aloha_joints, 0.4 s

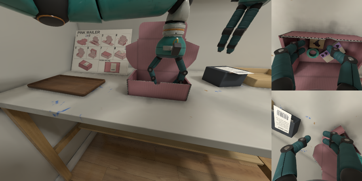R joints 111 68 -77 99 93 -83 -84, 559 -200 980, 20 1 -98, -75 64 -15, 32, tips 0 -25 146, 12 24 146, -12 24 146. L joints 96 26 -62 76 -104 97 160, 523 -21 857, 0 1 -100, -2 100 1, 59, tips 0 37 145, 12 -38 147, -12 -40 146. Torso joints 426. Base. Head 12 28. Camera 191 19 988, 86 18 -47, 21 -98 0
[1.682, 0.447, -1.086, 1.335, -1.818, 1.687, 2.790, 0.47, 0.000, 0.037, 0.145, 0.012, -0.038, 0.147, -0.012, -0.040, 0.146, 1.938, 1.187, -1.352, 1.725, 1.620, -1.449, -1.465, 0.25, 0.000, -0.025, 0.146, 0.012, 0.024, 0.146, -0.012, 0.024, 0.146, 0.426, 0.000, 0.000, 0.000, 0.210, 0.487]

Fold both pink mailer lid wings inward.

[1.750, 0.537, -1.042, 1.393, -1.751, 1.767, 2.644, 0.28, 0.000, 0.027, 0.145, 0.012, -0.025, 0.146, -0.012, -0.026, 0.147, 1.937, 1.186, -1.353, 1.725, 1.619, -1.449, -1.465, 0.26, 0.000, -0.026, 0.146, 0.012, 0.025, 0.146, -0.012, 0.024, 0.146, 0.426, 0.000, 0.000, 0.000, 0.211, 0.486]
